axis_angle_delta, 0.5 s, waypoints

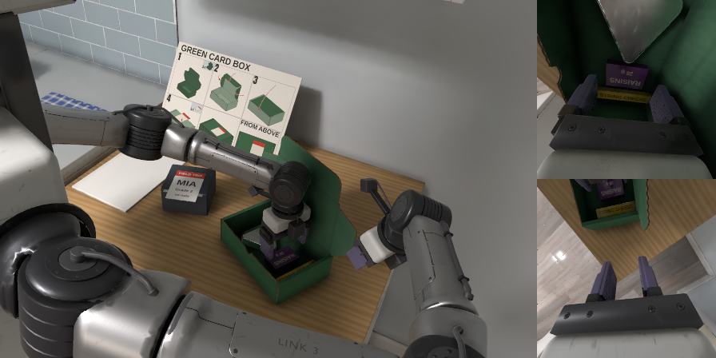R 535 -297 196, 8 45 -89, 98 -17 0, 36. L 543 -95 66, 1 0 -100, 98 -20 1, 82. Base. Camera -54 -564 838, 59 52 -62, 70 -71 7

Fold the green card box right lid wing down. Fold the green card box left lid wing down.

right position: 4.4 4.2 3.1; rotation: 0.97 -0.24 0.01 3.1
left position: -0.4 2.6 6.9; rotation: -0.03 -0.18 -0.98 29.1; gripper: 3.6
base: 0.0 0.0 0.0
